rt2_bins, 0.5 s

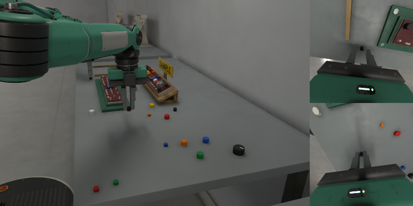R 500 -300 876, 0 0 -100, 100 -1 0, 12. L 409 289 837, 0 0 -100, 0 -100 0, 31. Base. Camera 374 -1028 1179, 26 89 -37, 96 -28 0

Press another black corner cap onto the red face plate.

0 109 221 129 128 128 128 255 128 128 128 128 128 128 183 128 128 128
